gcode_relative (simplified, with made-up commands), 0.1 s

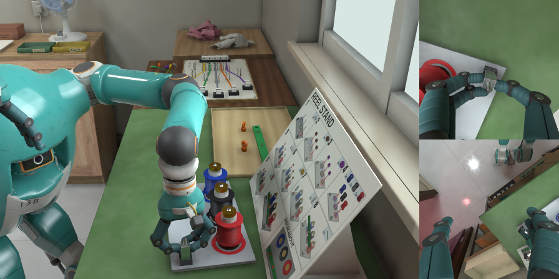R 378 -223 280, 0 0 -100, 0 100 0, 126, tips 0 -75 146, 12 74 147, -12 74 147. L 598 -21 38, 1 1 -100, -56 -83 -1, 8, tips 0 14 130, 12 -15 131, -12 -7 129. Base. Camera 1009 -551 628, -49 74 -46, 84 54 -2

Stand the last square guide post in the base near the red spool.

T2 G91 G1 X0.1 Y0.0 Z-0.7 A0.0 B0.0 C0.0 S0.0
